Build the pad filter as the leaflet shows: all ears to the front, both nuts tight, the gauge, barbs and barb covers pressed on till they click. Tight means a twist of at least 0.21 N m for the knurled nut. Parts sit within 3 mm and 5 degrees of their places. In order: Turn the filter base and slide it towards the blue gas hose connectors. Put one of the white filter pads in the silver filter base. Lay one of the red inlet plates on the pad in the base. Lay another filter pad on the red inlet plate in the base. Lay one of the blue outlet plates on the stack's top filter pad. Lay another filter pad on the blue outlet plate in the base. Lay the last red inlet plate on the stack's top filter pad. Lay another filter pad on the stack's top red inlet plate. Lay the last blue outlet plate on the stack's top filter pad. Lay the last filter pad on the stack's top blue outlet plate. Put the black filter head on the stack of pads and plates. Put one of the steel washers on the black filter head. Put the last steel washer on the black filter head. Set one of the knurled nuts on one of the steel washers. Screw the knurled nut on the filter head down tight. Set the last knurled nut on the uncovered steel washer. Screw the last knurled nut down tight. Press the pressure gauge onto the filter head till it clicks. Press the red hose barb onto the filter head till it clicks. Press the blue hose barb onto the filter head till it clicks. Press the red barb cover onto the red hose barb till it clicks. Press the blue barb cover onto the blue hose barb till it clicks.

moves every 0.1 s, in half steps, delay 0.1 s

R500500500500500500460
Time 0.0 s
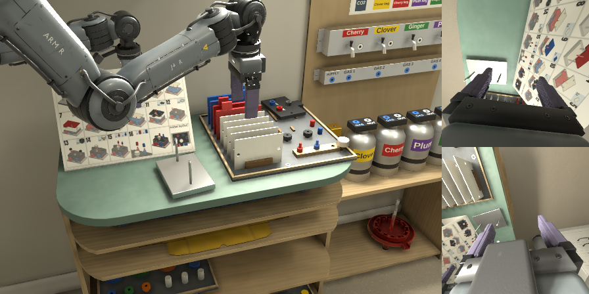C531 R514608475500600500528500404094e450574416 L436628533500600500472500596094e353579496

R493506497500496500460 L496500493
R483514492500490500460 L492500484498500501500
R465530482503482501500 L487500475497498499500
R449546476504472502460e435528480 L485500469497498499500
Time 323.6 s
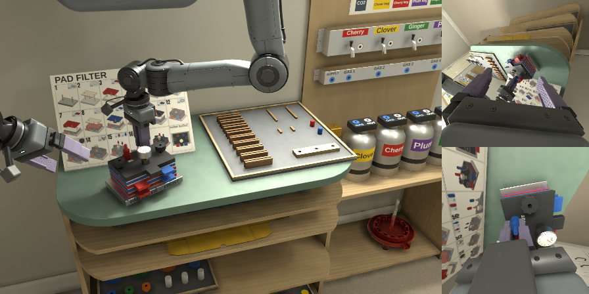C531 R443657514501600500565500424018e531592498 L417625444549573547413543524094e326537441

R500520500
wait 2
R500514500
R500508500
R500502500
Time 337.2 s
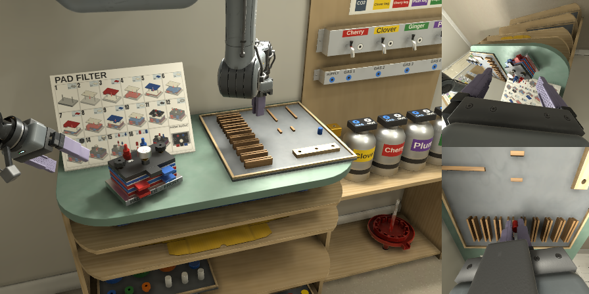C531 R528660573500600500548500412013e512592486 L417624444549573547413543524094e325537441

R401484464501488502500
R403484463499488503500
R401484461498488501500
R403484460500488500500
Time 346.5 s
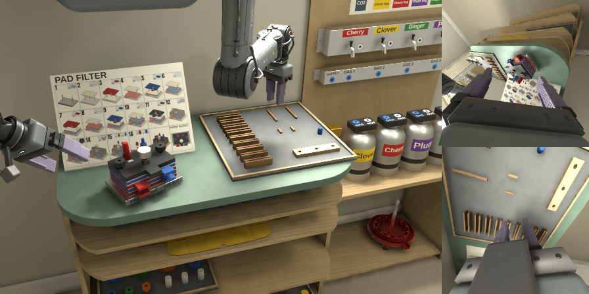C531 R548648570500600500567500426031e510592488 L417624444549573547413543524094e326537441

R591556516500504500500
R591560516
R591560516501502497500
R587558513501502497500
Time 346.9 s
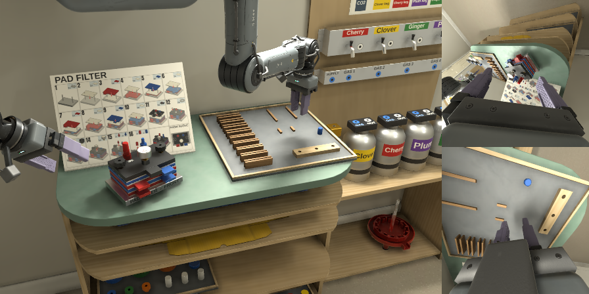C531 R569660573499600500565500424031e515593501 L417624444549573547413543524094e326537441

R577550513502502499500
R555536512500502500500
R532522506500502500500
R511510502
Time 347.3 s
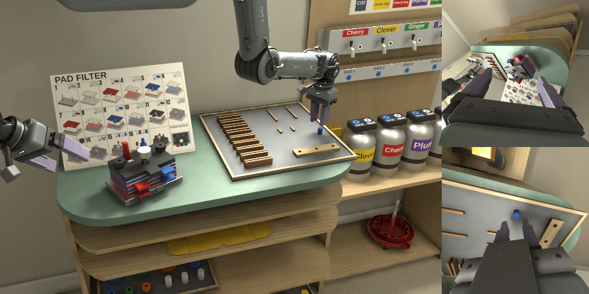C531 R585670575500600499564500423031e525592511 L417624444549573547413543524094e326537441

R503504501
hold
hold
hold
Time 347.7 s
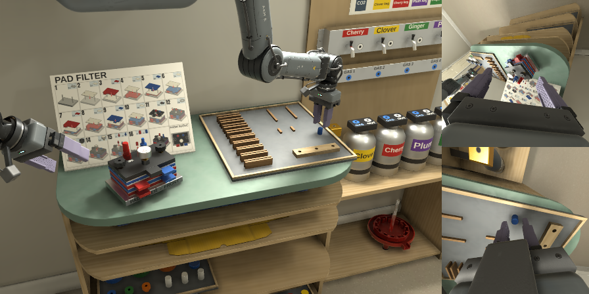C531 R587672575500600500564500423031e527592513 L417624444549573547413543524094e326537441

hold
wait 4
R498514501
R498530501
R498536501
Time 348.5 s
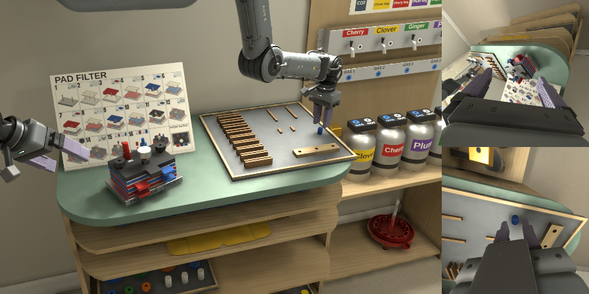C531 R587672575500600500564500423031e527592513 L417624444549573547413543524094e326537441

R498532501
R500518500
R500506500
hold
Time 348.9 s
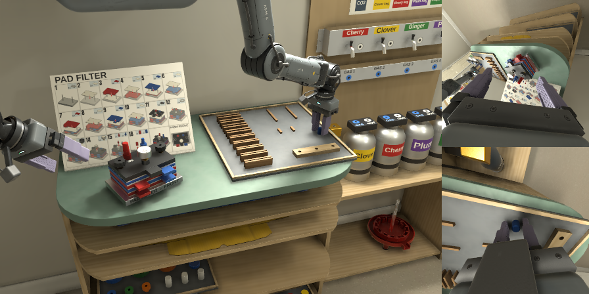C531 R587679575500600500564500423031e528591514 L417624444549573547413543524094e326537441

R500500500500500500495
hold
hold
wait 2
R500500500500500500495
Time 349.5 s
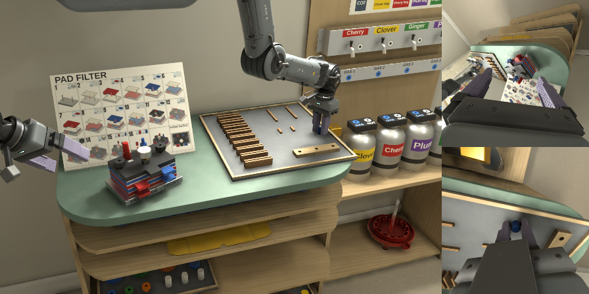C531 R587679575500600500564500423026e528591515 L417624444549573547413543524094e326537441

hold
R500500500500500500495
hold
R500500500500500500495
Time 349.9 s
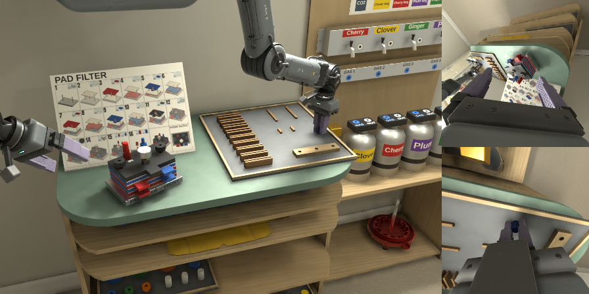C531 R587679575500600500564500423016e528591515 L417624444549573547413543524094e326537441

hold
hold
R500500500500500500495
hold
R500500500500500500504
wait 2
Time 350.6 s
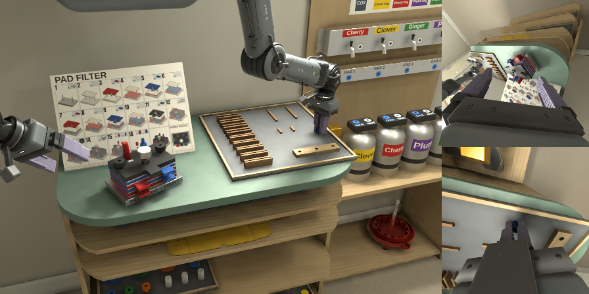C531 R587679575500600500564500423013e528591515 L417624444549573547413543524094e326537441

R500484500
R493466500
R463460495500494500500
R428464491500488500500
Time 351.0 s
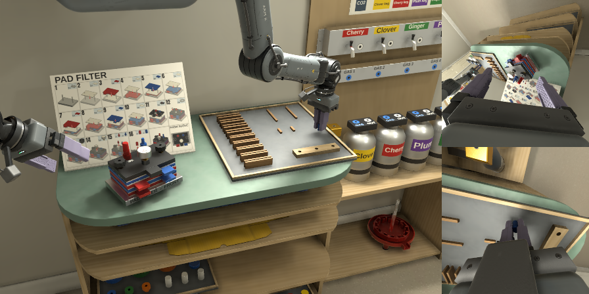C531 R585674575500600500564500423013e527592513 L417625444549573547413543524094e326537441

R406472487500484500500
R398478485500482500500
R396480486498482501500
R394482487498482501500
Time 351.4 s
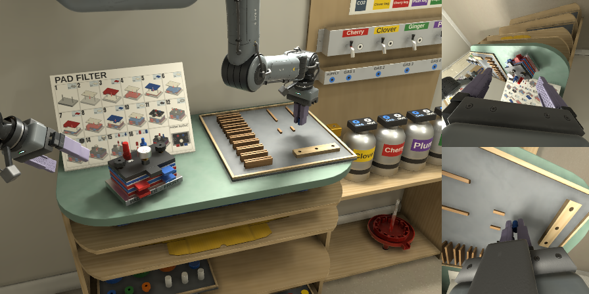C531 R565668573501600500573500432013e516593501 L417624444549573547413543524094e326537441

R394482487500484500500
R395482484501484502500
R395482484499482503500
R396482486498482501500
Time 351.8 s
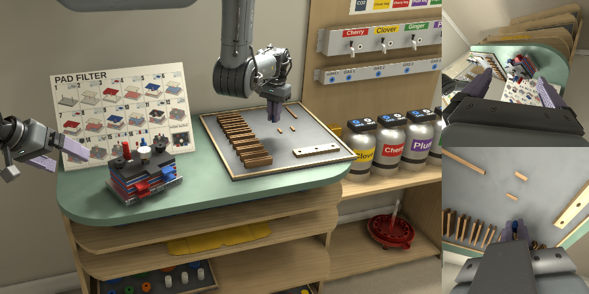C531 R542664570500600500581500442013e510592488 L417624444549573547413543524094e326537441

R398482485500484500500
R398480482501482502500
R399480479501482502500
R401480478500482500500
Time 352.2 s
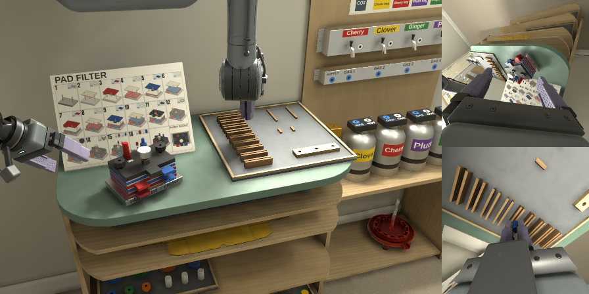C531 R519659566500600500588500453013e513590477 L417624444549573547413543524094e326537441

R400480474498482501500
R401480471498482501500
R402480465499482503500
R405480459501482502500
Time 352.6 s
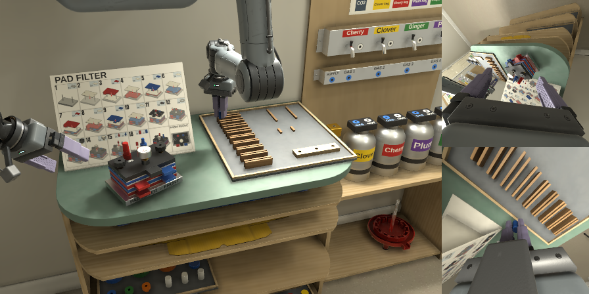C531 R497655560501600500594499466013e523589474 L417624444549573547413543524094e326537441

R408478452500482500500
R413478449498482501500
R416478442498482501500e525502524
R420480435500482500500
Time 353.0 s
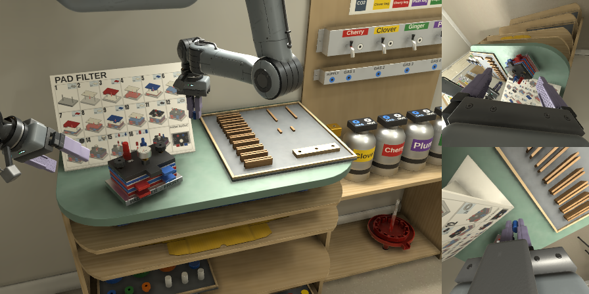C531 R476650549500600500598500479013e533589479 L417624444549573547413543524094e326537441

R427480430500482500500
R428480428499484503500
R428480425499484503500
R431482425498484501500
